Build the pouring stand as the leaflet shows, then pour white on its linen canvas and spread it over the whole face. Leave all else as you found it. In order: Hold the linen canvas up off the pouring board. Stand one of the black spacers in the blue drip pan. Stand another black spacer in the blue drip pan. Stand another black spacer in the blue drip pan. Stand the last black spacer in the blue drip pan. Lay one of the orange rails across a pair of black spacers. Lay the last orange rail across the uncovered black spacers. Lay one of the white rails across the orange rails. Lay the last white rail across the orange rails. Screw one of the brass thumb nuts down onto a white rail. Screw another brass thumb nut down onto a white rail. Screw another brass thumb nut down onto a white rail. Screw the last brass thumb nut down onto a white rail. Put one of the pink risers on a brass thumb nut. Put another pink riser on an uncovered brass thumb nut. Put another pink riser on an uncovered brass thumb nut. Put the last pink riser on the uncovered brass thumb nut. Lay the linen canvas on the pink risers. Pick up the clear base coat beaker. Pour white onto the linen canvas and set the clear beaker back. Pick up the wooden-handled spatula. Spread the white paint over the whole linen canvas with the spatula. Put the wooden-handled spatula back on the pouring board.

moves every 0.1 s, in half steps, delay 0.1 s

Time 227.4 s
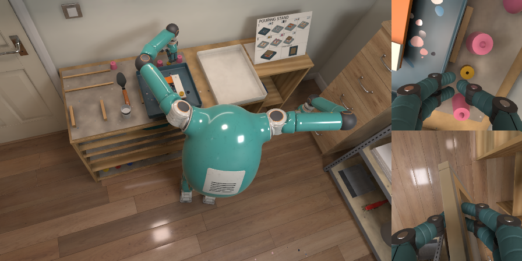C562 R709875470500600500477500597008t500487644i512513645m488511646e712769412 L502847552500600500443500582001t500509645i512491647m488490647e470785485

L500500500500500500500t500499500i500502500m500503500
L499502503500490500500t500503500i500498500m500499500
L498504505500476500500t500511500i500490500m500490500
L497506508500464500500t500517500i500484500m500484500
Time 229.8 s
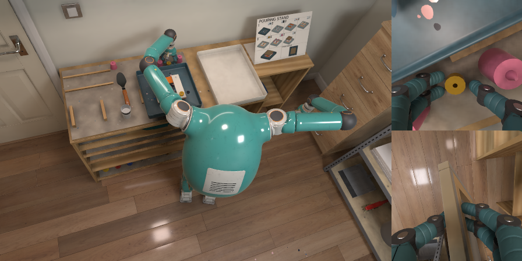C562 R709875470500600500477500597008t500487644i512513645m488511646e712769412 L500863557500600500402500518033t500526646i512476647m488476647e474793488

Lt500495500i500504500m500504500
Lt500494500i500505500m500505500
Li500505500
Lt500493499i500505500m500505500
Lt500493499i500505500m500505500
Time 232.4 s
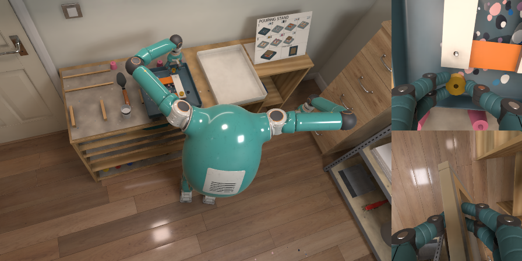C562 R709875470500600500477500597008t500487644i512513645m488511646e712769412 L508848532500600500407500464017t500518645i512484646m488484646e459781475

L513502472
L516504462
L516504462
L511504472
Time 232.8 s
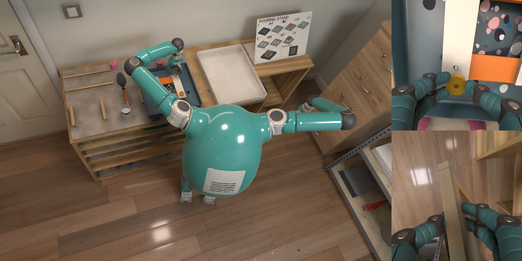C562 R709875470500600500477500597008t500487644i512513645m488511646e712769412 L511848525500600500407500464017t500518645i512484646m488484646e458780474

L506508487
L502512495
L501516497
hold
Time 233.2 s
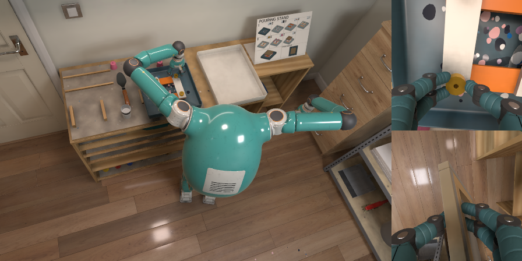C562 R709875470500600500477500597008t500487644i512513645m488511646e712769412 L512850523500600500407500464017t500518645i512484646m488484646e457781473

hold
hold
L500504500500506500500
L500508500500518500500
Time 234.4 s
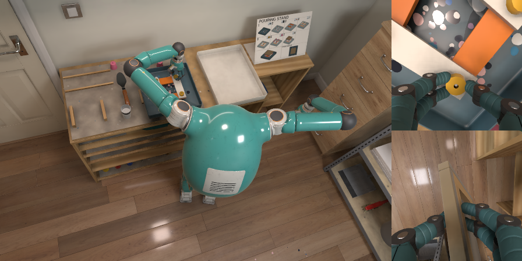C562 R709875470500600500477500597008t500487644i512513645m488511646e712769412 L512852523500600500429500571017t500519645i512484646m488484646e457782473

L500500500500614500500
L500500500500614500500
L500500500500614500500
L500500500500612500500
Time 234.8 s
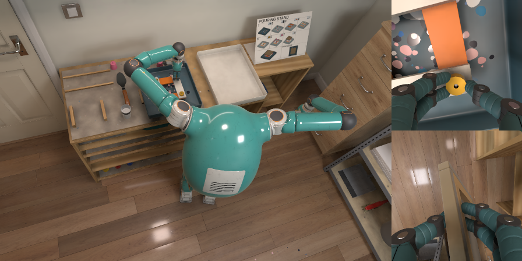C562 R709875470500600500477500597008t500487644i512513645m488511646e712769412 L512852523500600500505500600017t500519645i512484646m488484646e457783474

L500500500500614500500e500498500
L500500500499614498500
L500500500499614498500
L500500500500612500500
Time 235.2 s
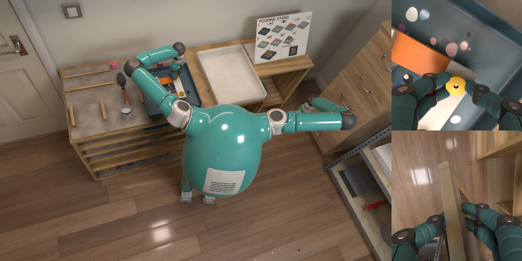C562 R709875470500600500477500597008t500487644i512513645m488511646e712770412 L512852523500600499577500564017t500519645i512484646m488484646e457783474

L500500500502614499500e500500500
L500500500501614497500
L500500500499612498500
L500500500500614500500
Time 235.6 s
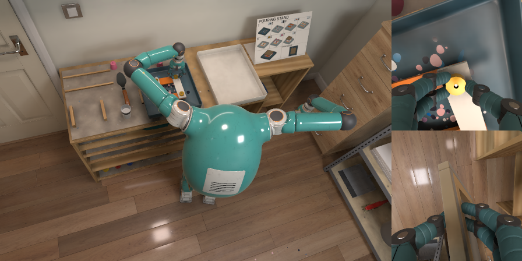C562 R709875470500600500477500597008t500487644i512513645m488511646e712770412 L512852523500600500599500486017t500519645i512484646m488484646e457784474

L500500500500614500500e503496501
L500500500499612498500
L501502502499612498500
L500500500500612500500
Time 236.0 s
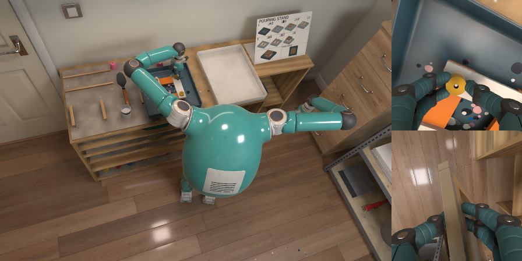C562 R709875470500600500477500597008t500487644i512513645m488511646e712769412 L512852523500600500557500418017t500519645i512484646m488484646e457784474

L500500500500614500500
L500500500499614498500e500498500
L500500500499614498500
L500500500500606500500
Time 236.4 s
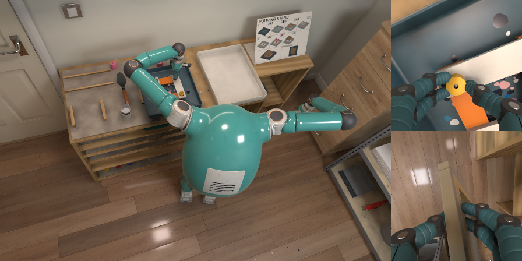C562 R709875470500600500477500597008t500487644i512513645m488511646e712769412 L512852523500600500477500403017t500519645i512484646m488484646e457784473

L500500500500568500500
hold
hold
hold
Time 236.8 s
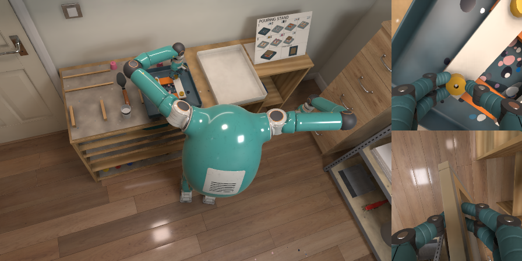C562 R709875470500600500477500597008t500487644i512513645m488511646e712769412 L512852523500600500441500420017t500519645i512484646m488484646e456785473

L500502500500498500500t500492498i500506498m500506498
L500502500500496500500t500501500i500501500m500501500
L500502500500494500500t500501500i500498500m500498500
L500502500498492501500t500502500i500497500m500497500
L500502500498484501500t500502500i500497500m500497500
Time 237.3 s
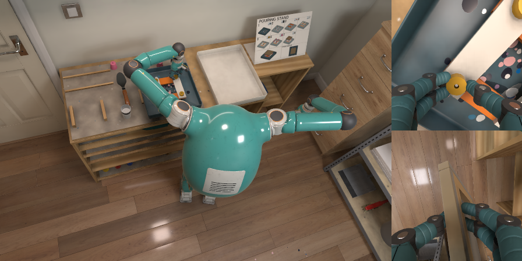C562 R709875470500600500477500597008t500487644i512513645m488511646e712769412 L512852523500600500443500418020t500521646i512484646m488483646e456785473

L500502500500470500500
L500500500500436500500
L500500500500404500500i500499500e500494500
L500500500501388502500i500498500m500499500
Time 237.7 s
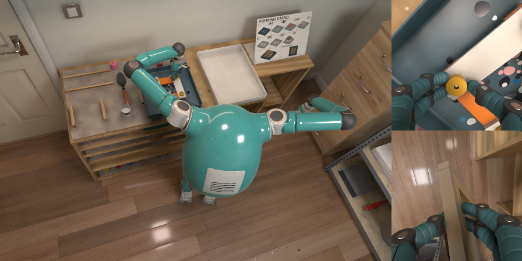C562 R709875470500600500477500597008t500487644i512513645m488511646e712769412 L512853523500600500466500406025t500522646i512481646m488481646e457785473

L501500502501386502500
L503500501500386500500m500498500
L500500500500386500500i500499500
L498500501501386502500e500496500
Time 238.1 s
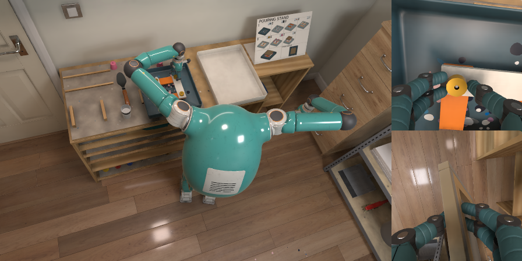C562 R709875470500600500477500597008t500487644i512513645m488511646e712770412 L512853523500600500546500411026t500523646i512479646m488480646e457785474

L498500501501386502500
L500500500500386500500
L500500500500384500500e499492498
L500500500500384500500
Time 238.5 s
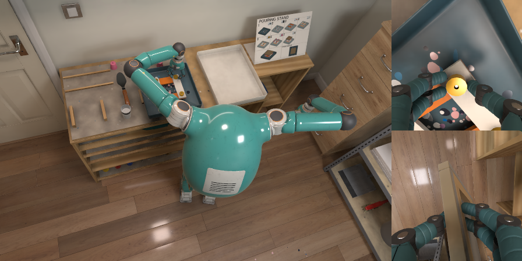C562 R709875470500600500477500597008t500487644i512513645m488511646e712770412 L512853523500600500597500475027t500523646i512479646m488478646e457784474

L501500502501386502500
L498502501501386502500
L498500501500386500500
L498500501500386500500
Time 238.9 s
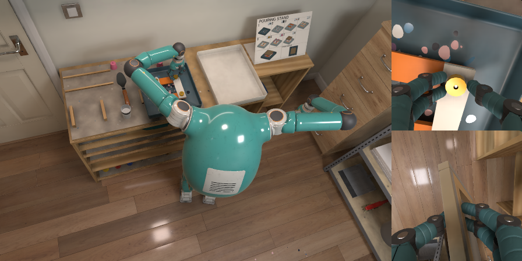C562 R709875470500600500477500597008t500487644i512513645m488511646e712769412 L512853523500600500583500556027t500523646i512479646m488478646e457784474

L497500499501384502500e500494500
L494500500499384503500
L495500498498384501500t500494498
L499500498500384500500
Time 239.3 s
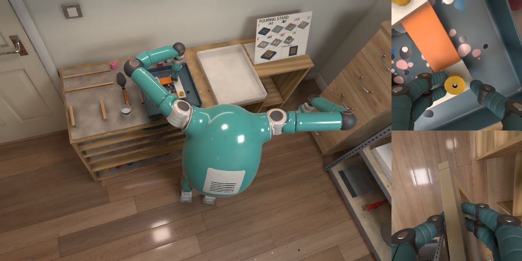C562 R709875470500600500477500597008t500487644i512513645m488511646e712770412 L512853523500600500513500599030t500526646i512478646m488478646e457783474

L499500498501384502500t500499500
L500500500501384502500e503492501
L500500500500386500500t500501500
L502500499500386500500t500501500
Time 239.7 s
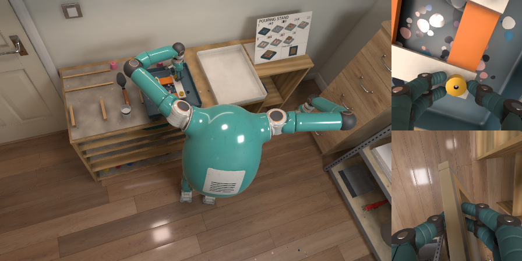C562 R709875470500600500476500597008t500487644i512513645m488511646e712770412 L512853523500600500434500575027t500522645i512478646m488478646e457783474

L499502498500386500500
L499500498500386500500
L500500500500392500500e500496500
L502502499500430500500
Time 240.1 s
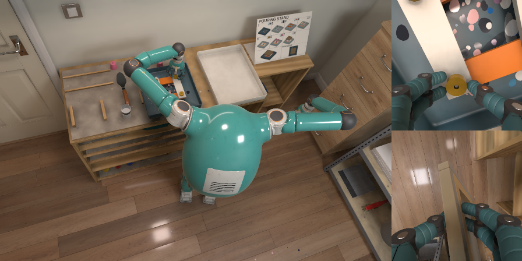C562 R709875470500600500477500597008t500487644i512513645m488511646e712769412 L512853523500600500400500502028t500523645i512478646m488478646e457783473

L500502500500474500500
hold
Li500499500
hold
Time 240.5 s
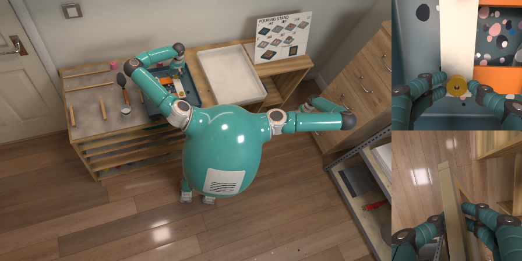C562 R709875470500600500477500597008t500487644i512513645m488511646e712770412 L512853523500600500404500471028t500523645i512478646m488478646e457782473

L500502500m500499501
Lt500496500i500503500m500503500
L500502500500502500500t500495500i500504500m500504500
L500502500500506500500m500504500
L500502500500506500500t500501500i500504500m500504500
L500500500500508500500i500504501m500504501
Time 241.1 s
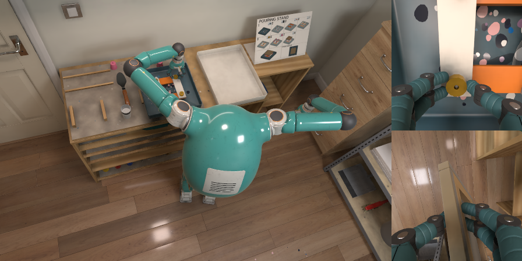C562 R709875470500600500477500597008t500487644i512513645m488511646e712770412 L512853523500600500404500473022t500521646i512481646m488482646e457782473

L500500500498516501500i500504500m500504500
L500502500498530501500i500502500m500501500
L500502500500562500500t500493498i500504498m500504498
L497502499500596500500t500487496i500508497m500507497
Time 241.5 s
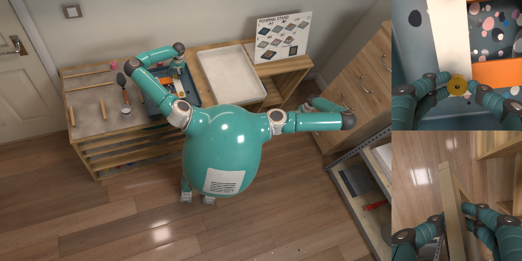C562 R709875470500600500477500597008t500487644i512513645m488511646e712770412 L512853523500600500400500490022t500523646i512484647m488484647e457782474

L497502499500612500500t500485495i500510496m500509496e500500500
L500500500500614500500i500511496m500510496
L500500500500616500500t500486495i500512496m500512496
L500500500499616498500t500485494i500512495
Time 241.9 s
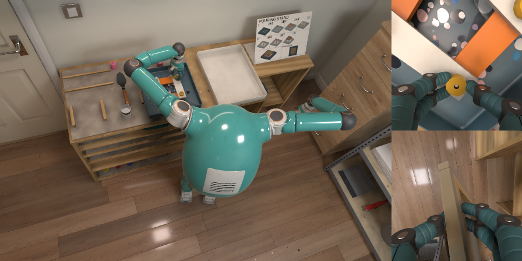C562 R709875470500600500477500597008t500487644i512513645m488511646e712770412 L512853523500600500424500565018t500519645i512484646m488484646e457783474

L500500500499616498500e500498500
L500500500500616500500
L500500500500616500500
L500500500500614500500
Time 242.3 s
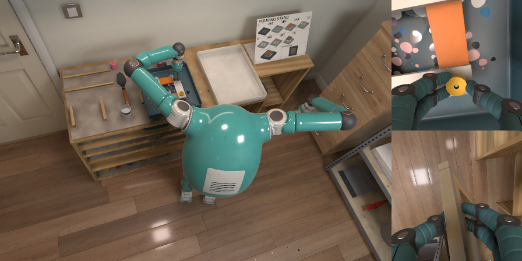C562 R709875470500600500477500597008t500487644i512513645m488511646e712770412 L512853523500600500499500600017t500519645i512484646m488485646e457783474

L501500502499614498500
L501500502499616498500e499494498
L501500502500616500500
L501500502500616500500
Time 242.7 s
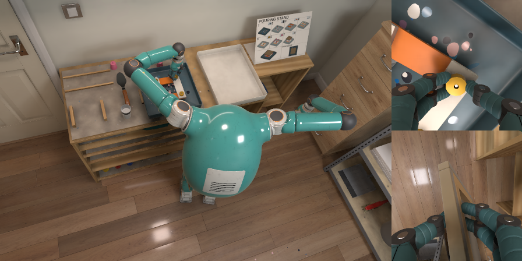C562 R709875470500600500477500597008t500487644i512513645m488511646e712770412 L512853523500600500574500567017t500519645i512484646m488484646e457783474

L501500502499616498500
L501500502499616498500
L501500502502614499500
L501500502502614499500e500498500
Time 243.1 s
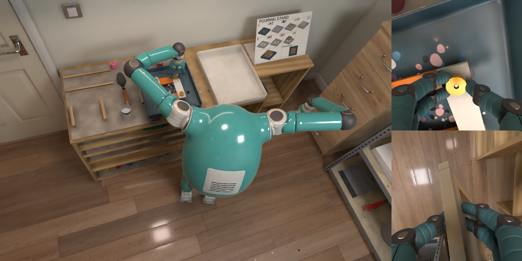C562 R709875470500600500477500597008t500487644i512513645m488511646e712769412 L512853523500600499599500489017t500519645i512484646m488485646e457784474

L501500502499616498500
L503500501499616498500
L503500501499618498500
L502500499499616498500
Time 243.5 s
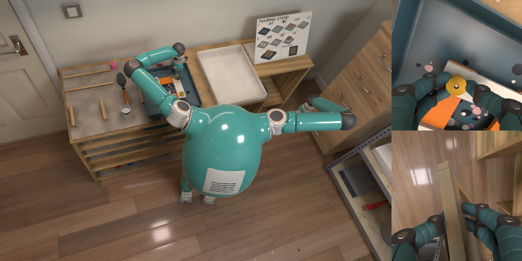C562 R709875470500600500477500597008t500487644i512513645m488511646e712769412 L512853523500600500558500418017t500519645i512485646m488485646e457784474

L502500499499616498500e500496500
L502500499499616498500
L502500499500616500500
L502500499500608500500
